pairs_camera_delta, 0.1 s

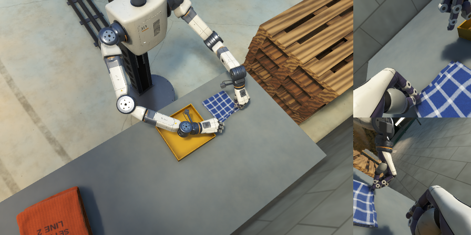R 242 46 1208, 65 19 74, 74 -39 -55, 0, tips 21 44 80, 18 48 125, 6 44 75, -10 41 66, -22 39 60. L 362 -74 1305, -3 39 92, -46 -82 33, 0, tips 13 -46 123, 22 -47 125, 5 -52 128, -12 -47 122, -27 -49 110. Base. Camera 2006, 2 -40 -91

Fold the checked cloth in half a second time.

R: thumb thumb_x=+0 thumb_y=+0 thumb_z=+0 index index_x=-1 index_y=+1 index_z=+0 middle middle_x=+0 middle_y=+0 middle_z=+1 ring ring_x=+0 ring_y=-1 ring_z=+0 little little_x=+0 little_y=+0 little_z=+0 | L: position x=-3 y=-7 z=-10 rotation rx=-2.4 ry=+3.1 rz=+4.6 grip=+1 thumb thumb_x=+5 thumb_y=-17 thumb_z=-8 index index_x=-3 index_y=+10 index_z=-5 middle middle_x=+0 middle_y=+9 middle_z=-4 ring ring_x=+0 ring_y=+0 ring_z=+0 little little_x=+0 little_y=+0 little_z=+0 | base forward=+0 left=+0 turn_left=+0.0
